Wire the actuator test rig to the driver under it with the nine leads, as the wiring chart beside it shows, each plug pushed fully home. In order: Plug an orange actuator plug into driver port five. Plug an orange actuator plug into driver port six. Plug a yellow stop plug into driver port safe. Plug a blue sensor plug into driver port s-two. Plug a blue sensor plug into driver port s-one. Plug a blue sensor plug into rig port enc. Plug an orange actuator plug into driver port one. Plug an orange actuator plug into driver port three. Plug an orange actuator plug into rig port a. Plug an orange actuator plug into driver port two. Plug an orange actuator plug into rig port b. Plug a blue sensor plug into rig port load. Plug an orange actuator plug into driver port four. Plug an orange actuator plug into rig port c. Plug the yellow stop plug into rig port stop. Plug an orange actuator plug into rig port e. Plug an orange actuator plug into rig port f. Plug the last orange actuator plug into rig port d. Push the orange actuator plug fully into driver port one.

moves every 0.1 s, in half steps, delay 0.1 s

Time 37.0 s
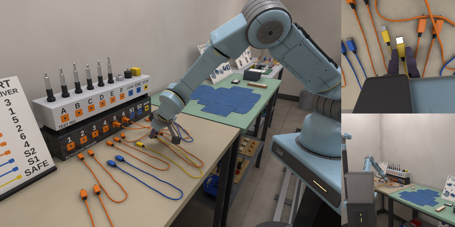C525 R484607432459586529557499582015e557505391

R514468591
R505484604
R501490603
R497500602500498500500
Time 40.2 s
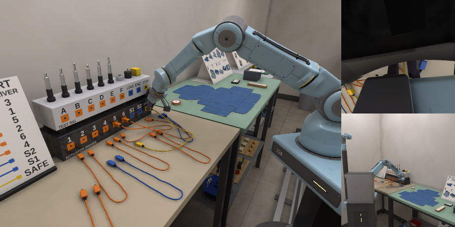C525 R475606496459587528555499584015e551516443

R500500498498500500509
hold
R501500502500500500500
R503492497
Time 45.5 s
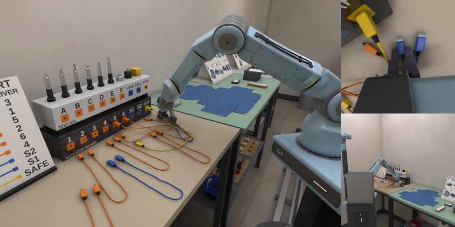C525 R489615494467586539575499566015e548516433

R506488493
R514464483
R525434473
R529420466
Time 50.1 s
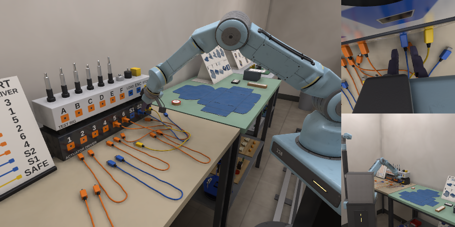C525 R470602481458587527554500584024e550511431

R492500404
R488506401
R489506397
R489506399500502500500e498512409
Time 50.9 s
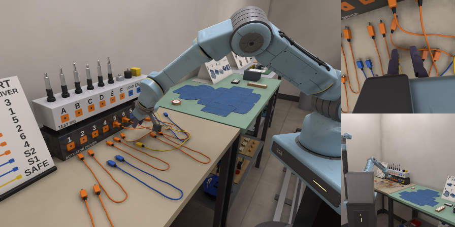C525 R467601437458587528555500584024e551512396

R489506399
R491506397
R489506405
R490504420
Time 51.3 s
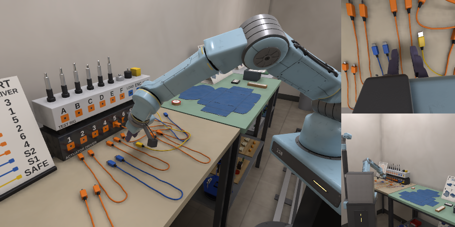C525 R465602415458587528555500584024e554517380

R494502445
R498502473
hold
R500500500
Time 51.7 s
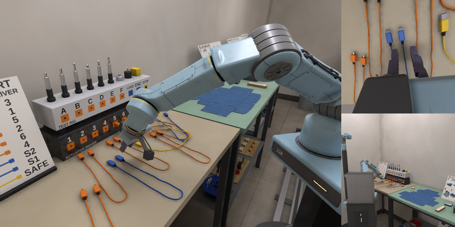C525 R463602402458586528555500584024e555521372

hold
R498502500
R493516504
R485532511500502500500
R478544515
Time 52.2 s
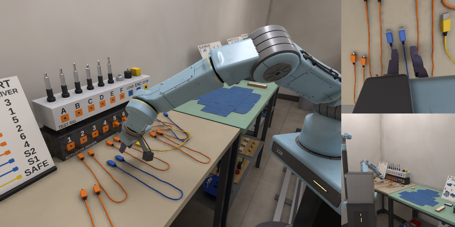C525 R463603402458586528555500584024e555522372

R478548515
R480540514
R485530511
R492518506
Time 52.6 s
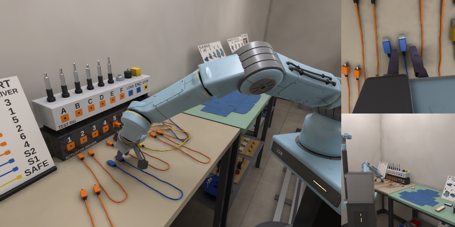C525 R459612405459587528556500583024e549530375

R498508501
R498502501
hold
R500500500500502500476
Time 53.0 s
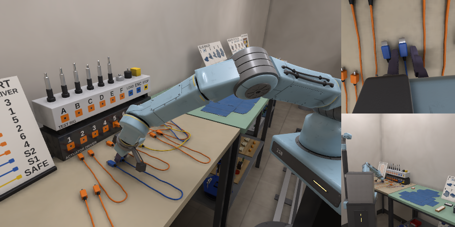C525 R457616406458586528556500583024e548533376

hold
hold
hold
hold
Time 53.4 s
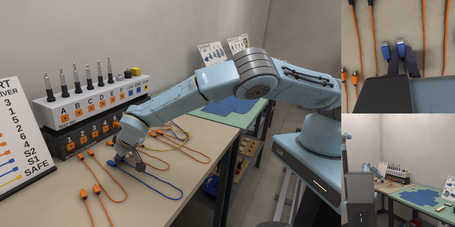C525 R457616406459586528556500583016e548533376

hold
R505488497
R515468489
R528444494
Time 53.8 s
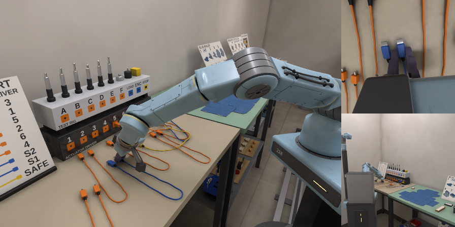C525 R457616406459587528556500583015e549532376

R537430511
R538432542
R531450571500498500500
R524470590
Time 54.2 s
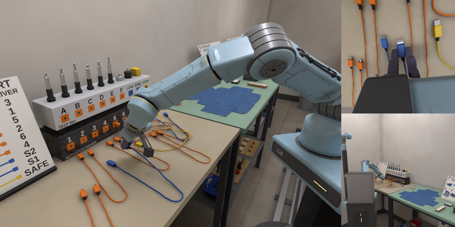C525 R463603407458586528556500583015e555518376

R523478598
R520482599
R515490602
R510500599
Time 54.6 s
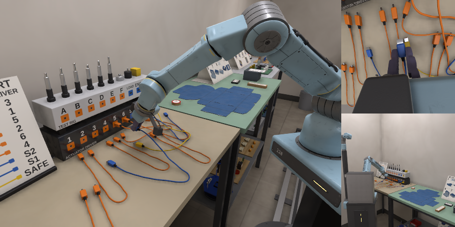C525 R469596430458586528556500583015e555508390

R508506598500498500500
R507510602
R505516604
R497526594
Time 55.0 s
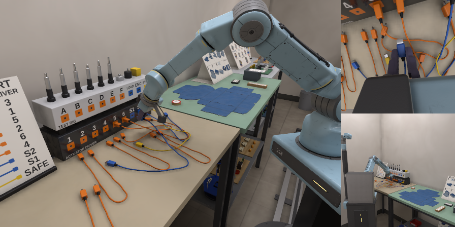C525 R471597452458586528555500584015e553506408

R486540579
R474542560
R466532539
R473516520
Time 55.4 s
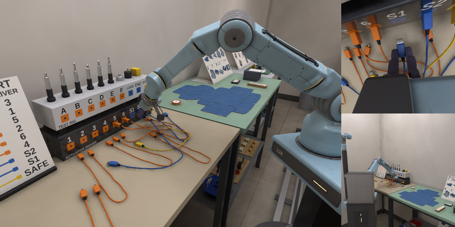C525 R468605469458587528555500584015e548513422

R486506507
hold
hold
R500500500
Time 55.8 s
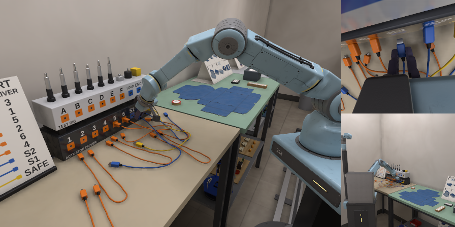C525 R464607472458586528555500584015e546518424

R497500503
R490498506500500498500
R488498509499500496500
R488500507
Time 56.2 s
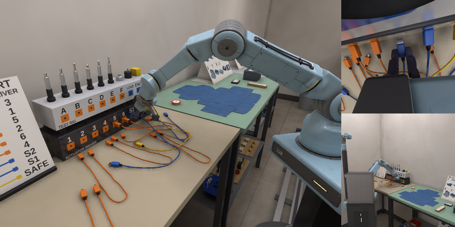C525 R463606473459587528555499584015e545519425

R488500509
R486500509
R486500509
R483500510501498502500
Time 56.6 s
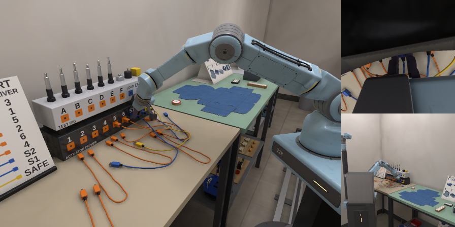C525 R461606474461588527555499583015e544522426

hold
R488500506
R493500503
R498500500
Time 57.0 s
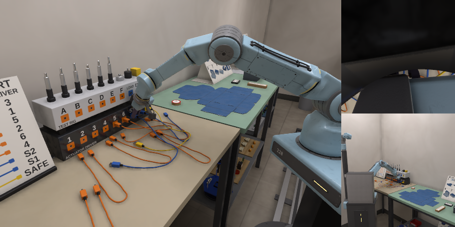C525 R461606475460588527555499584015e543523427

R500500498
hold
hold
R500500498500500500510
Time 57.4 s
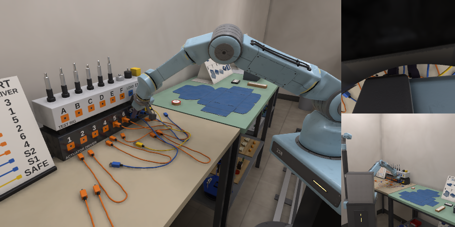C525 R461606475459587527554499584015e544522426

R500500498500500500509
hold
hold
R500496498
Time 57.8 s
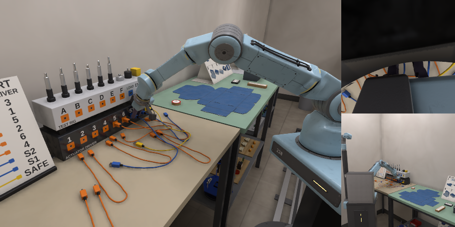C525 R461606474459587527554499584024e544522426

R506484493
R510472482
R514468456500496500500
R512472429500490500500
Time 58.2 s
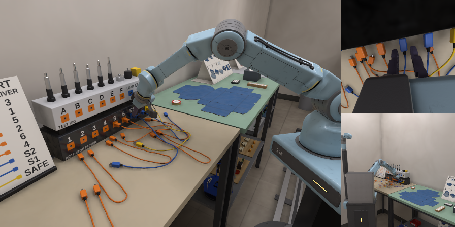C525 R462602471459587527554499584024e545519424

R510486406500486500500
R504500394500484500500e512478439
R501506389500482500500
R501506389500482500500
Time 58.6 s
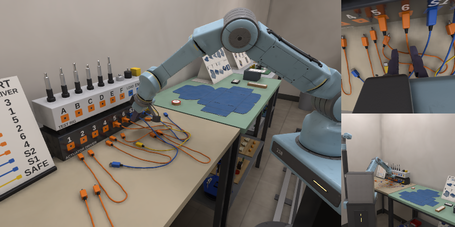C525 R464600450456587523545499590024e549511414

R501504389500482500500
R501506389500482500500
R501506387500482500500
R501506389500482500500
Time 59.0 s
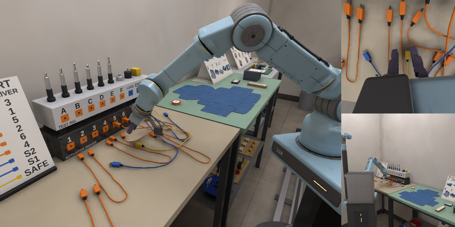C525 R464601426453587516532499595024e551509402

R501506389500482500500
R502506396500482500500
R502504412500486500500
R500504436500490500500
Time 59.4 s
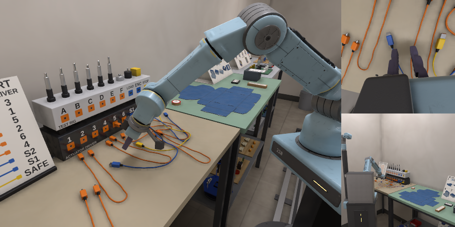C525 R464602402451587510519499598024e554509390

R499502467
R500500490500498502500
hold
hold
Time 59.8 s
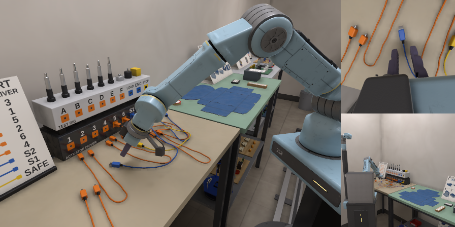C525 R465602396450586508515499599024e555510386

R491516502500498500500
R481534504
R472546506500496500500
R472546504498496500500
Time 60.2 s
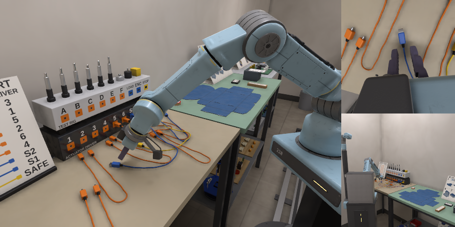C525 R462607397450586508514499599024e553513387

R478540505
R483532502
R489518502
R496508501
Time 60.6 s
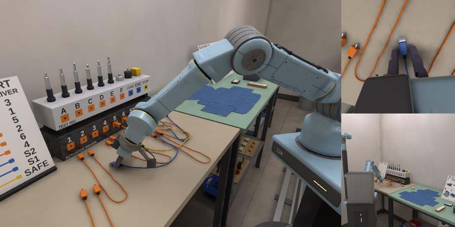C525 R457615397450587506513500599024e548521389

hold
R500500500
R500500500500500500476
hold
R500500500
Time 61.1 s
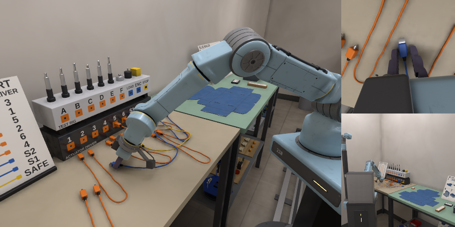C525 R457616397450586506513500599024e547522390

hold
hold
hold
R502496500
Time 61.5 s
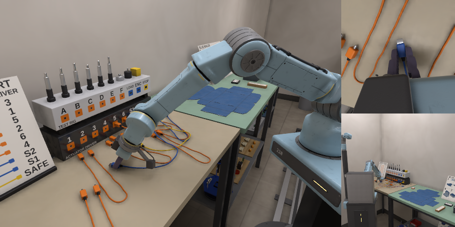C525 R457616397450586506513500599015e547522390

R513478499
R525456500
R535436516502502500500
R538430540500506500500
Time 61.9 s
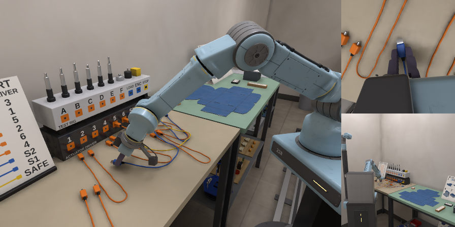C525 R460611397450586506513500599015e550517389

R532444567500512500500
R520460589500514498500
R514472598500514498500
R513472602500516500500
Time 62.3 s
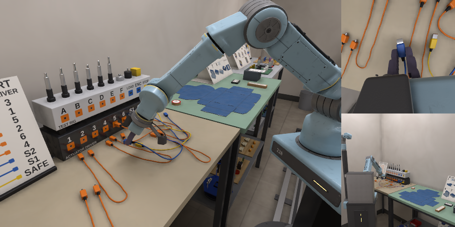C525 R466599411451586511520499598015e555505395

R515472602500516500500
R513472602500516500500
R515472602500516500500
R516472600500516500500
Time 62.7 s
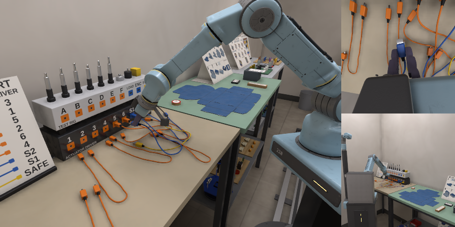C525 R469593433452586516532500595015e557500406

R514472598500516500500
R514472600500516500500
R514470600500514500500
R514472600500514500500e503500540
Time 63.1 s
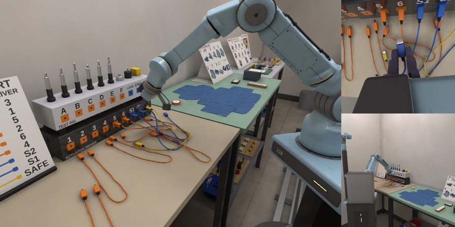C525 R473586455455586522543500590015e558498416

R512472599500516500500
R506476590500514500500
R489482573500510500500
R477494546
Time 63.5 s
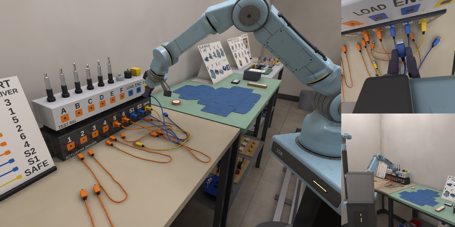C525 R475580476457586527553500585015e558498425

R481500520
R492498506
hold
hold
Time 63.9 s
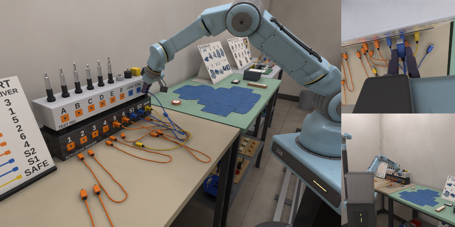C525 R472579483458587527554500584015e556502429

hold
hold
hold
R493500504
R488500509
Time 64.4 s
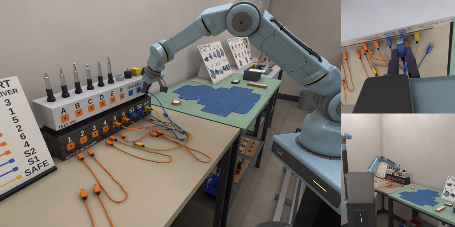C525 R472579483458587527554500584015e556502429

R485500511500500498500
R488500507
R488500507
R486500509
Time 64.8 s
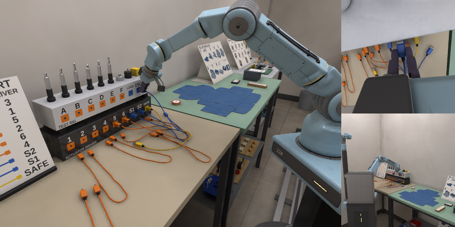C525 R469579484459587527554499584015e554505430

R483500510
R483500510
R486500507
R488500506
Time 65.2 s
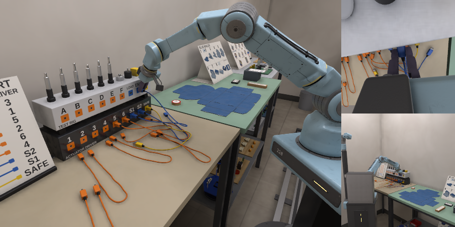C525 R468579485460588527555499584015e553507431

R493500503
R498502500
R499500498
hold
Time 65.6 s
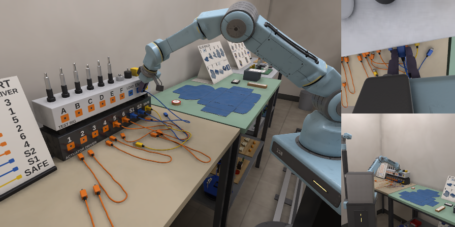C525 R468579485459587527555499584015e553506431

hold
hold
hold
hold
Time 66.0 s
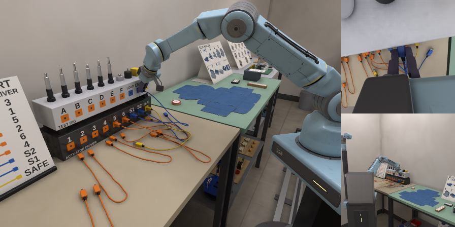C525 R468579485459587528555499584015e553506431

hold
hold
hold
hold
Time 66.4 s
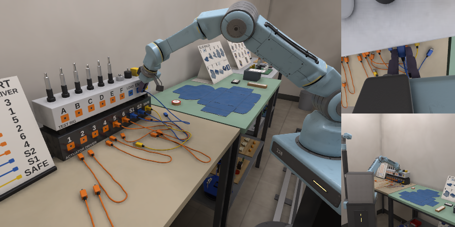C525 R468579485459587528555499584015e553506431

hold
hold
hold
hold
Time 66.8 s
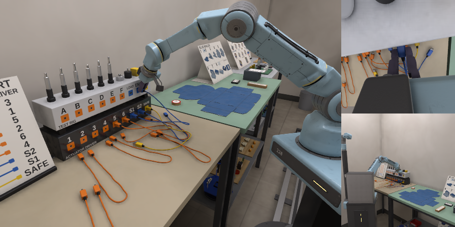C525 R468579485459587528555499584015e553506431

hold
R499500498500500500510
R499500498500500500509
hold
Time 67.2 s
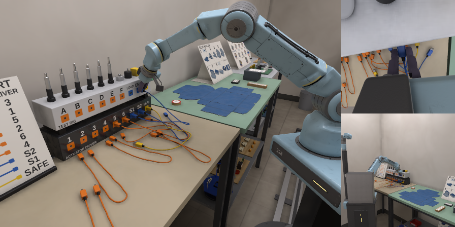C525 R468579485459587528555499584019e553506430

hold
R502496499
R508480492
R509474478
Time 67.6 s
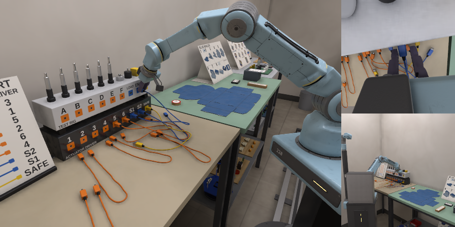C525 R468579485459587528555499584024e553506430

R502482455500500502500
R491504434500502502500
R477524423501502502500
R470540417501502502500
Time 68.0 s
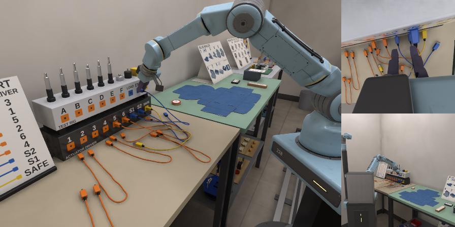C525 R467577474458586528555500583024e555502424

R467548414501504502500
R468548415503504503500
R468546415503502503500
R468544417501502502500
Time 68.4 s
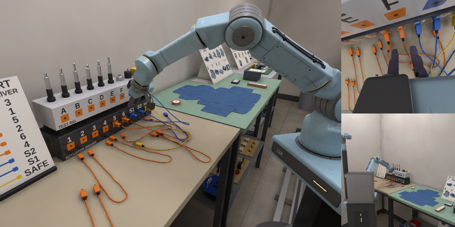C525 R461586457457585530557500582024e551509410

R468544417501502502500
R470546417501502502500
R468546417503504503500
R469542423
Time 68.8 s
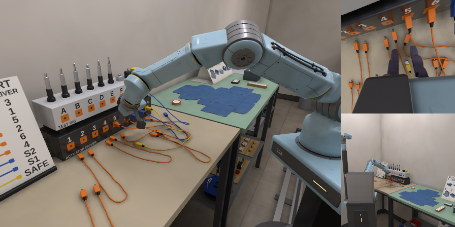C525 R453597437456584532559500581024e547519397

R478534437501502502500
R486522462
R494510482
R499502498
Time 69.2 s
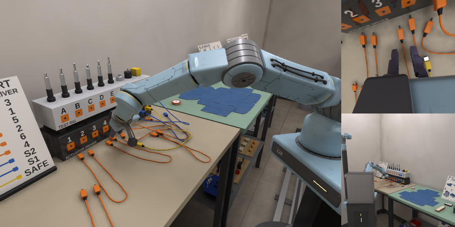C525 R449603425455583534560499580024e545530388

hold
hold
R490516508
R480530516500498500500
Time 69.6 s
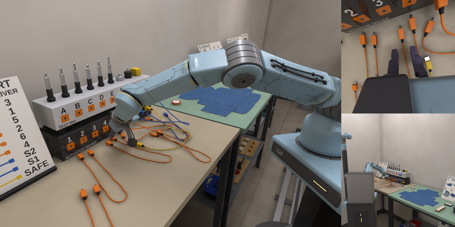C525 R449603425455583534560499580024e545530388

R473544520
R473544518500498500500
R478540515
R483530512
